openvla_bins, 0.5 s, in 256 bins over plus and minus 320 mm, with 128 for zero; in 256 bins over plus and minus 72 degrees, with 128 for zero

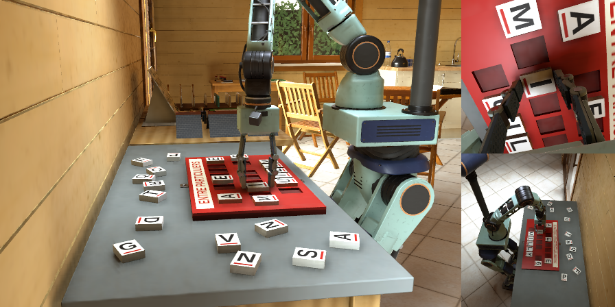R 67 63 1136, 0 97 24, -99 4 -13, 58. Base. Camera 359, 0 -97 -23

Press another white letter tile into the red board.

128 124 126 128 128 128 122 128 128 128
